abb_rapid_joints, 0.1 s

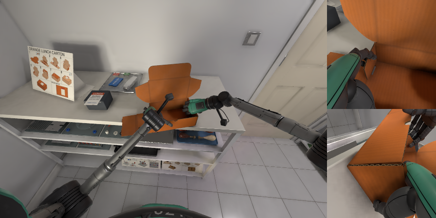R joints 62 40 -78 71 116 -41 -113, 586 -120 924, 58 17 -80, -27 96 1, 10, tips 14 34 124, 21 58 124, 4 60 124, -13 57 122, -27 60 109. L joints 18 13 -39 108 -15 -82 99, 505 44 958, 39 -40 -83, -67 -74 5, 96, tips 14 36 107, 21 -123 113, 4 -128 112, -12 -124 110, -29 -120 90. Torso joints 364. Base. Head 3 43. Camera 89 5 1426, 71 4 -70, 6 -100 0
T_ROB_R: MoveAbsJ [62.1,40.3,-78.1,71.1,116.5,-40.8,-113.0], vmax, fine, tool0;
T_ROB_R: g_MoveTo 9.8;
T_ROB_R: Set_thumb [13.8,34.2,123.6];
T_ROB_R: Set_index [20.8,57.8,124.0];
T_ROB_R: Set_middle [4.4,60.3,124.0];
T_ROB_R: Set_ring [-12.8,56.6,121.5];
T_ROB_R: Set_little [-27.2,60.5,109.0];
T_ROB_L: MoveAbsJ [17.9,12.5,-38.8,108.1,-14.7,-82.4,99.5], vmax, fine, tool0;
T_ROB_L: g_MoveTo 96.0;
T_ROB_L: Set_thumb [14.1,35.5,107.2];
T_ROB_L: Set_index [21.2,-122.6,113.1];
T_ROB_L: Set_middle [3.9,-128.3,111.6];
T_ROB_L: Set_ring [-12.0,-124.0,110.1];
T_ROB_L: Set_little [-29.2,-119.6,89.9];
Set_torso [364.5];
Set_base [0.0,0.0,0.0];
Set_head [3.3,43.1];

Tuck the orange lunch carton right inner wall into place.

T_ROB_R: MoveAbsJ [60.8,39.9,-77.0,70.3,117.2,-40.4,-115.7], vmax, fine, tool0;
T_ROB_R: g_MoveTo 0.0;
T_ROB_R: Set_thumb [17.8,56.2,115.6];
T_ROB_R: Set_index [20.8,49.8,121.0];
T_ROB_R: Set_middle [4.4,56.3,123.0];
T_ROB_R: Set_ring [-12.7,54.6,120.5];
T_ROB_R: Set_little [-27.3,60.8,108.9];
T_ROB_L: MoveAbsJ [17.7,12.3,-38.0,107.6,-12.9,-81.8,99.6], vmax, fine, tool0;
T_ROB_L: Set_thumb [14.1,35.1,108.2];
T_ROB_L: Set_index [9.2,-139.4,98.1];
T_ROB_L: Set_middle [10.7,-91.9,119.8];
T_ROB_L: Set_ring [-12.0,-123.6,110.7];
T_ROB_L: Set_little [-29.2,-119.7,89.7];
